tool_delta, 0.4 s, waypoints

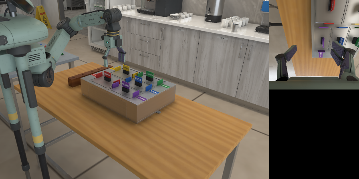R -101 451 1228, 1 100 -1, 68 0 74, 103. Base. Camera 750, 1 44 90, 100 -2 0

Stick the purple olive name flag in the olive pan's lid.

R503494498501500500517 B500500500
